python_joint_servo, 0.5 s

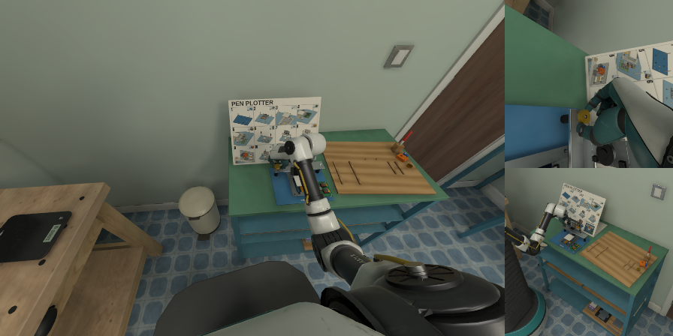R joints 22 15 101 34 -85 -47, 540 -265 79, 19 -16 -97, 65 76 0, 13, tips 17 28 125, 15 67 126, 6 45 74, -10 41 66, -21 40 60. Torso joints 358. Base. Head -15 48. Camera 82 -24 655, 62 -17 -76, -26 -97 1
arm.servo_j([0.380, 0.270, 1.762, 0.597, -1.475, -0.824])
arm.gripper.move(0.013)
arm.move_thumb(0.017, 0.028, 0.125)
arm.move_index(0.015, 0.067, 0.126)
arm.move_middle(0.006, 0.045, 0.074)
arm.move_ring(-0.010, 0.041, 0.066)
arm.move_little(-0.021, 0.040, 0.060)
torso.move(0.358)
base.move(0.000, 0.000, 0.000)
head.move(-0.260, 0.837)

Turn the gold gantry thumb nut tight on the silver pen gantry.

arm.servo_j([0.380, 0.270, 1.761, 0.597, -1.475, -0.823])
arm.gripper.move(0.005)
arm.move_thumb(-0.001, 0.034, 0.125)
arm.move_index(0.032, 0.061, 0.126)
arm.move_little(-0.021, 0.040, 0.061)
